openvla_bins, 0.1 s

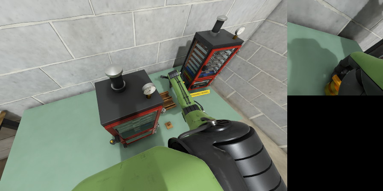R 252 -100 864, 9 60 79, 42 -74 52, 49, tips 15 15 125, 24 79 126, 7 79 126, -10 40 66. Base. Head -22 55. Camera 1389, 0 -57 -82

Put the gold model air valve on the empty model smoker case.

128 128 128 128 128 128 100 128 128 128 128 126 128 128 126 128 128 128 128 128 128 128 128 128
